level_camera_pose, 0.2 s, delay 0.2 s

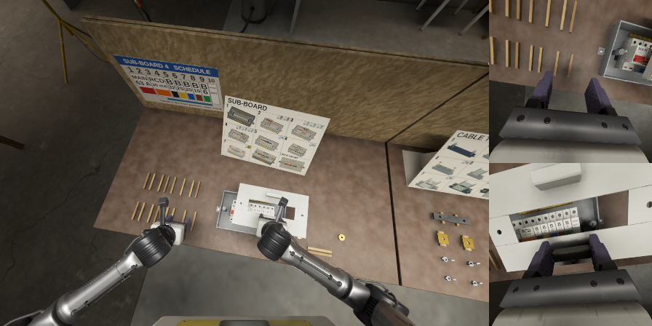R 95 742 56, 7 92 39, 98 0 -19, 60. L -234 714 49, 6 91 42, 99 0 -14, 56. Base. Head 0 69. Camera 890, 0 93 36, 100 0 0
R524686264507592539598500481060 L442679262506591542599500486056 B500500500 E500500

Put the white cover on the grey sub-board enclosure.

R507686262506592539599501483045
